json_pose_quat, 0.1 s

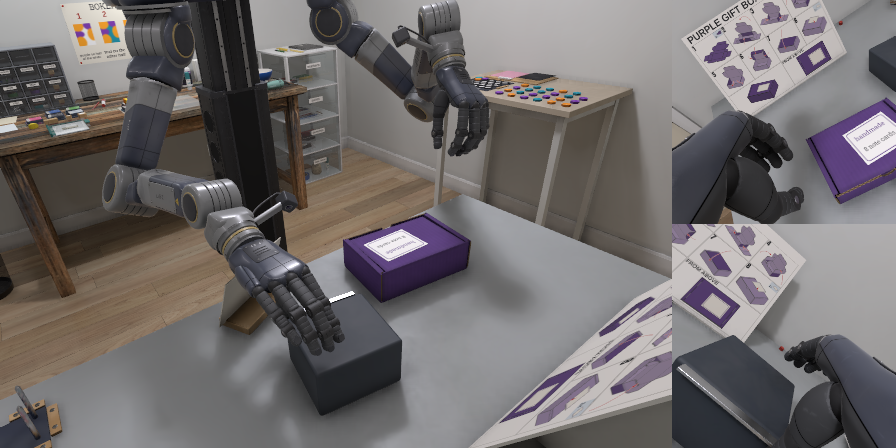R 654 -269 81, 52 3 -85, 85 4 52, 96, tips 10 -17 121, 21 106 124, 4 107 125, -12 107 122, -28 105 102. L 518 133 197, -2 -22 -98, -99 15 -2, 30, tips 15 -25 125, 21 -70 125, 4 -70 126, -13 -70 122, -28 -71 109. Base. Camera 1013 -468 473, -71 49 -50, 59 80 -5
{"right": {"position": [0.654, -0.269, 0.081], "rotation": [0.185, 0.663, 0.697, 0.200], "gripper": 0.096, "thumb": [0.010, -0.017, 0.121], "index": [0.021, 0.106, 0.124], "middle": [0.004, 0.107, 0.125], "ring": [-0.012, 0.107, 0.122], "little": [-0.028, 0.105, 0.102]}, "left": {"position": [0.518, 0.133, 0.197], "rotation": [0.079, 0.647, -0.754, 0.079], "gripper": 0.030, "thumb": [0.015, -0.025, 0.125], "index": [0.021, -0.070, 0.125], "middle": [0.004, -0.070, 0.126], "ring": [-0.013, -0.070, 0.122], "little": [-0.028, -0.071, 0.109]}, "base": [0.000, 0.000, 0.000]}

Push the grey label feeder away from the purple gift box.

{"right": {"position": [0.659, -0.266, 0.083], "rotation": [0.194, 0.662, 0.694, 0.205], "gripper": 0.079, "thumb": [0.014, 0.012, 0.127], "ring": [-0.013, 0.106, 0.122]}, "left": {"position": [0.519, 0.134, 0.197], "rotation": [0.080, 0.647, -0.754, 0.080], "thumb": [0.015, -0.024, 0.125], "index": [0.021, -0.069, 0.126], "middle": [0.004, -0.069, 0.126], "little": [-0.028, -0.072, 0.109]}}
